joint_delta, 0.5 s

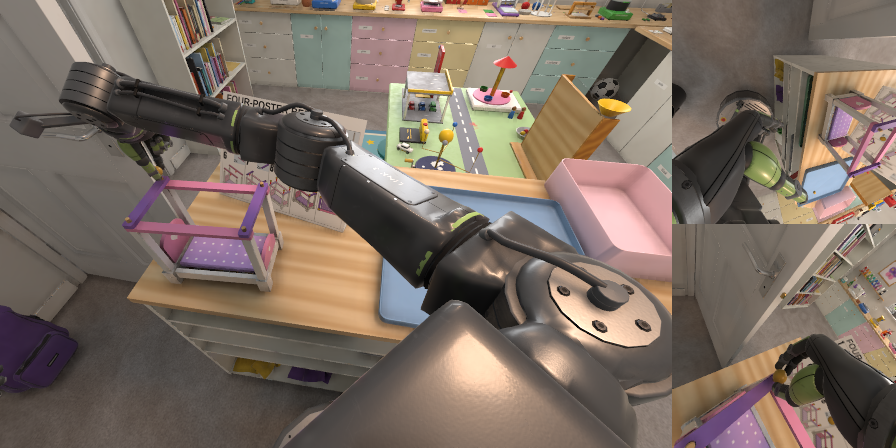R joints 86 2 -72 50 44 -81 57, 681 -24 245, 0 -1 -100, 98 -20 1, 17, tips 15 31 125, 24 63 126, 6 62 125, -10 41 59, -22 41 54. L joints -48 110 32 98 148 -61 81, 431 267 246, -7 -98 -18, -15 -17 98, 96, tips 15 12 123, 21 -106 124, 4 -106 125, -13 -107 122, -28 -104 102. Torso joints 446. Base. Head -37 49. Camera 86 -44 612, 52 -40 -76, -61 -80 0

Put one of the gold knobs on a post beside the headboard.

R493501494501498508505485t500506499i499497499m501496499r500500500l500500500 L499500500500500501499500
